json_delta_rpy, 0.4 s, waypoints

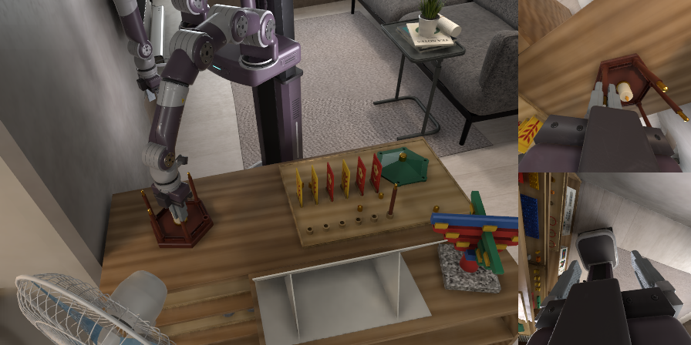R 329 -117 170, 0 -1 -100, 0 -100 1, 94. L 547 392 141, 0 0 -100, 38 -93 0, 11. Base. Camera 769 1152 996, -40 -60 -70, -77 63 -10

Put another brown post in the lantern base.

{"right": {"position": {"x": 0.2, "y": 0.4, "z": 0.0}}, "left": {"position": {"x": 0.1, "y": -0.4, "z": -11.5}, "rotation": {"roll": -0.1, "pitch": 0.2, "yaw": -0.5}, "grip": 0.34}}
